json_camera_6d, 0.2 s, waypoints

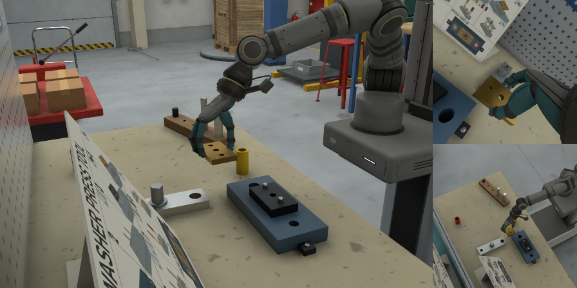R -1 10 865, 10 97 23, -92 18 -35, 50, tips 14 8 105, 20 71 105, 5 71 105. Base. Camera 442, -3 -92 -38
{"arm": {"position": [-0.001, 0.010, 0.865], "rotation": [0.381, 0.176, -0.908, -0.919, 0.178, -0.352], "gripper": 0.050, "thumb": [0.014, 0.008, 0.105], "index": [0.020, 0.071, 0.105], "middle": [0.005, 0.071, 0.105]}, "base": [0.000, 0.000, 0.000]}

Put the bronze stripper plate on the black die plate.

{"arm": {"position": [-0.001, 0.009, 0.865], "rotation": [0.381, 0.175, -0.908, -0.919, 0.179, -0.351], "gripper": 0.036, "thumb": [0.016, 0.038, 0.099], "index": [0.019, 0.057, 0.104], "middle": [0.005, 0.057, 0.102]}, "base": [-0.021, 0.026, 0.000]}
